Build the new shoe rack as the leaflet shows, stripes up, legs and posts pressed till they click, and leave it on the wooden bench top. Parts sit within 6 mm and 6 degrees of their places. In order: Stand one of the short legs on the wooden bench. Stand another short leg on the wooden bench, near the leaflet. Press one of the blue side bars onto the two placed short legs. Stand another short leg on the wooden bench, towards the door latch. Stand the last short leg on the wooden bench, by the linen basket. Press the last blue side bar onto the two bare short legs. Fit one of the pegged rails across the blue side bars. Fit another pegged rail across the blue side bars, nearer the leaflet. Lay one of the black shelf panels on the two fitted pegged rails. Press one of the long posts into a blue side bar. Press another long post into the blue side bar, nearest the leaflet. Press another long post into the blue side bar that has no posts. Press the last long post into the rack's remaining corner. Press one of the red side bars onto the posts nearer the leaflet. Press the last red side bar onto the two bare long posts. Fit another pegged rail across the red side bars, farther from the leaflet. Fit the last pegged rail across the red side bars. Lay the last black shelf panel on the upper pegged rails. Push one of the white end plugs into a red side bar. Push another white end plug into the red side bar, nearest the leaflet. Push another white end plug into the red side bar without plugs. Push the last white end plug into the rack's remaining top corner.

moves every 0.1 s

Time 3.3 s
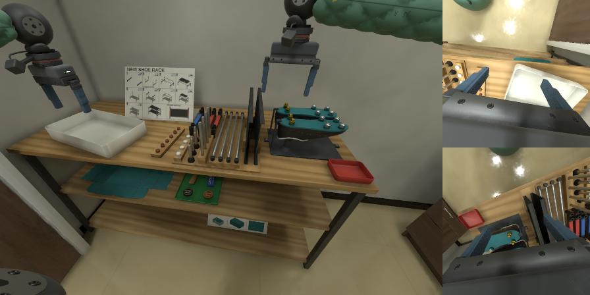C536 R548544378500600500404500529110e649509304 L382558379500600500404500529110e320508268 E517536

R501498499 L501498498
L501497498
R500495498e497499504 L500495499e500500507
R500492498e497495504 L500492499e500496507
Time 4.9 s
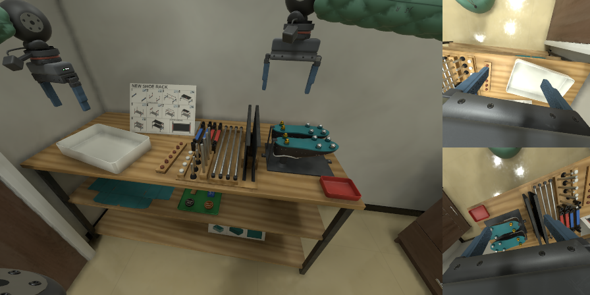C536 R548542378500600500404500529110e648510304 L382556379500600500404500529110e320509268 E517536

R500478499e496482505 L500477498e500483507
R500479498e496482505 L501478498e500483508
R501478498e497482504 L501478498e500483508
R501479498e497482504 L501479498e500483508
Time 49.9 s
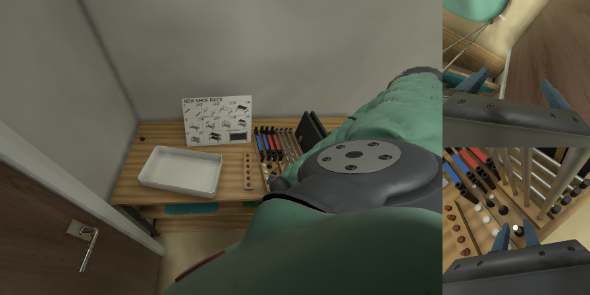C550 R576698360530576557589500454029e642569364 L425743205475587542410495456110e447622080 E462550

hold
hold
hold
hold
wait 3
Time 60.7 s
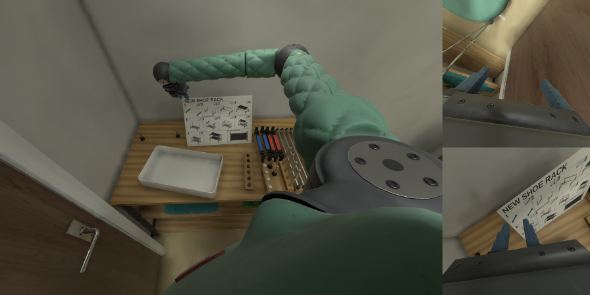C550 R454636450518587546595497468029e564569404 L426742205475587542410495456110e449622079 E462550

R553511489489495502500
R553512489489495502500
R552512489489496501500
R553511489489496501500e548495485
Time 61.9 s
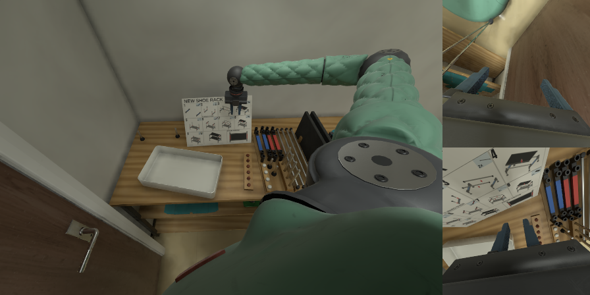C550 R523653437504600502600496491029e625564379 L425743205475587542410495456110e448622079 E462550

R551510488489495501500
R552511489490495501500
R551515488490496502500
R548520489490496502500
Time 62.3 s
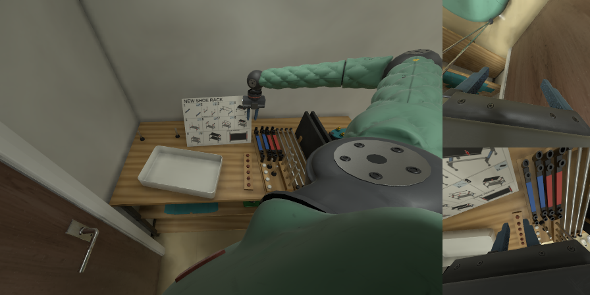C550 R545660432502599487600498498029e637560370 L425743205475587542410495456110e447622080 E462550

R545528490491496501500
R539535491492496501500
R529541493494497501500
R522546495496498501500
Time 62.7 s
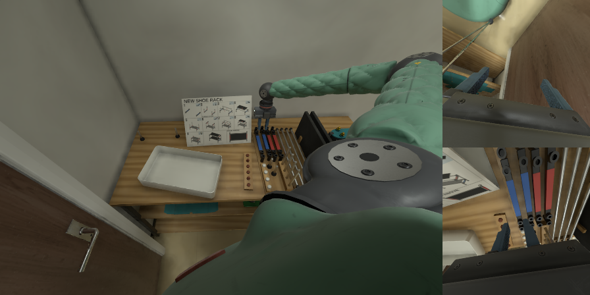C550 R561677429501597475600500504029e640561367 L425743205475587542410495456110e447622080 E462550

R512547496498499500500
R507545497e485512513
R502535498e486509512
R500520500e491508507
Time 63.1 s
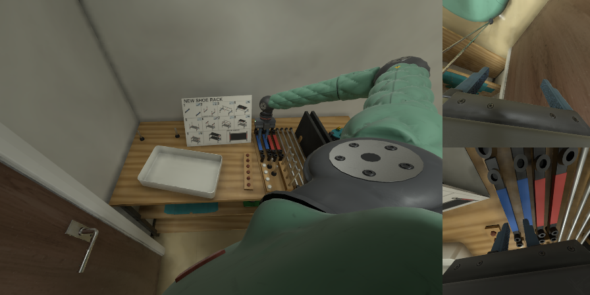C550 R564695429501597474600500504029e635566371 L425742205475587542410495456110e447622079 E462550

R500510498
hold
hold
hold
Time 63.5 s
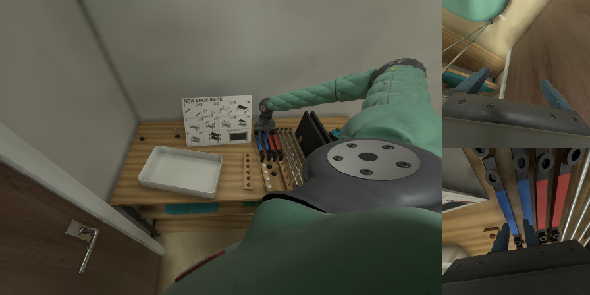C550 R564697429501597474600500505029e634567372 L425742205475587542410495456110e447622079 E462550

hold
hold
R499498499
R498497498
hold
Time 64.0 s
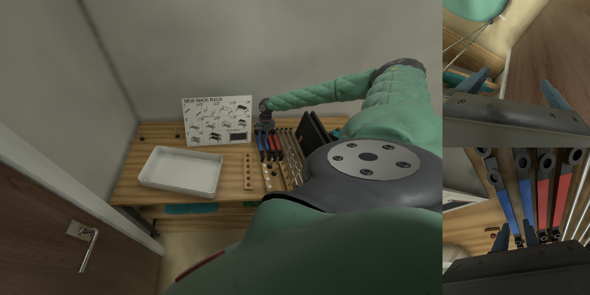C550 R563697429501597474600500505029e634567372 L425742205475587542410495456110e447622079 E462550

hold
hold
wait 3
R494504499
R489510499
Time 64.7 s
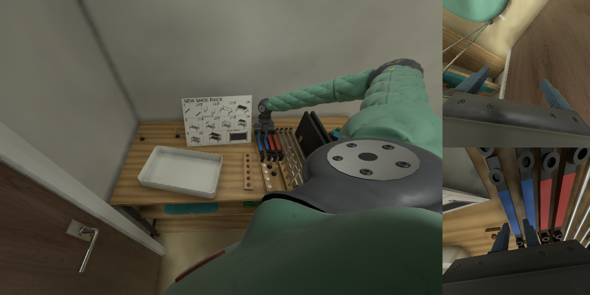C550 R562698429501597474600500505029e633568373 L425742205475587542410495456110e447622080 E462550

R492518499
R497523499
R500521498
R500515499
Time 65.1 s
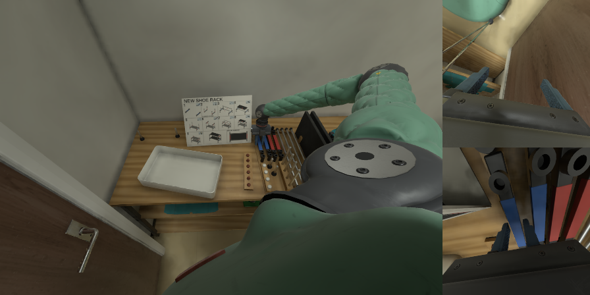C550 R561708428501597474600500504029e628572375 L425742205475587542410495456110e447622079 E462550

R501507498
hold
R499497499500500500500
hold
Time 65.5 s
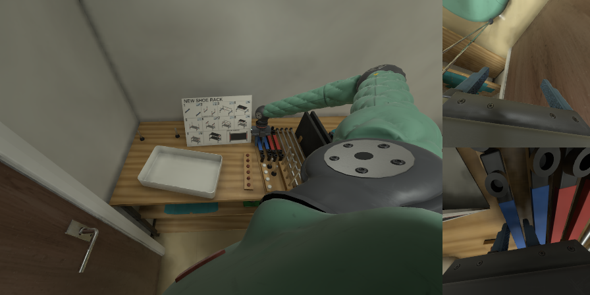C550 R560709429501597474600500504029e627573376 L425742205475587542410495456110e447622079 E462550

R500498499500500500471
R500499499
hold
hold
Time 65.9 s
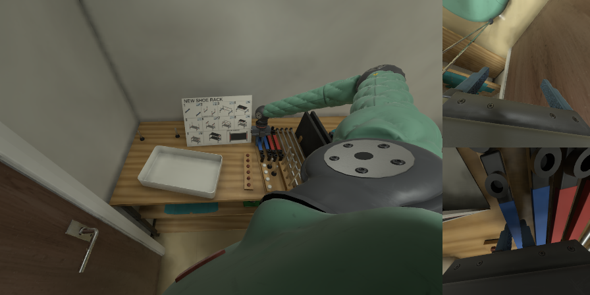C550 R560709429501597474600500504018e627573376 L425742205475587542410495456110e447622079 E462550

hold
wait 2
R500488499
R500476499
R500463498
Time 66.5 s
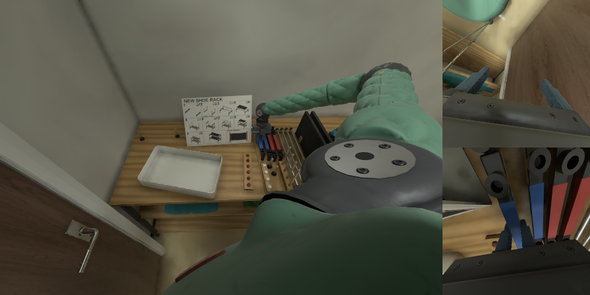C550 R560703428501597474600500505018e629571374 L425742205475587542410495456110e447622079 E462550

R500452498
R500446498
R500445499
R500446499
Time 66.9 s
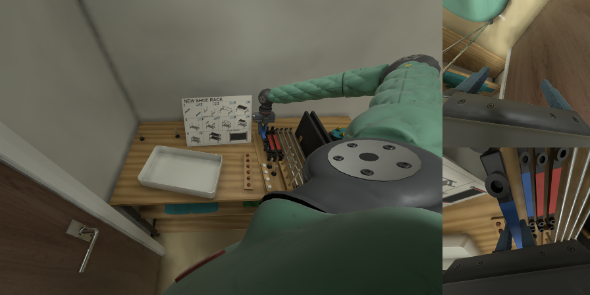C550 R561680429501597475600500504018e637563369 L425742205475587542410495456110e447622080 E462550

R499445499
R499446499
R499445499
R500446498
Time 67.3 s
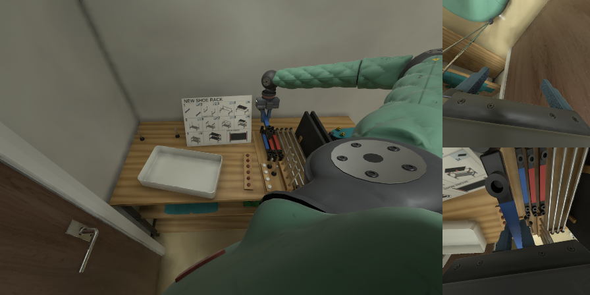C550 R560656429501597474600500504018e644557363 L425742205475587542410495456110e447622079 E462550

R498446498
R492445499500502500500
R484448499500505500500
R473454499500508500500
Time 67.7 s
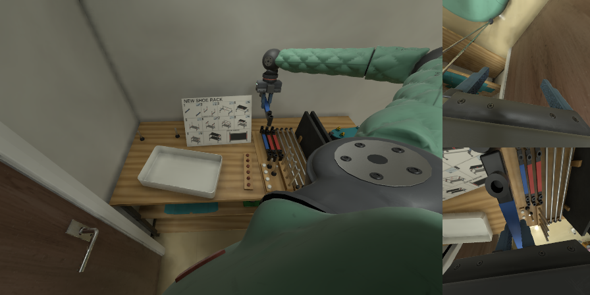C550 R555634429500597475600500499018e646554360 L424742205475587542410495456110e447622080 E462550

R463465498499510500500
R453477499499512500500
R448489499500514500500e477505523 Le502500500
R447498499500514500500
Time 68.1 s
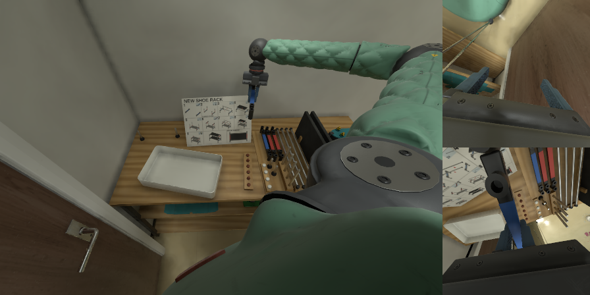C550 R536626429495597474598500481018e639556367 L425743205475587542410495456110e447622079 E462550

R443502499500515501500
R444506498500515500500
R446507498501515500500
R445507498501515500500
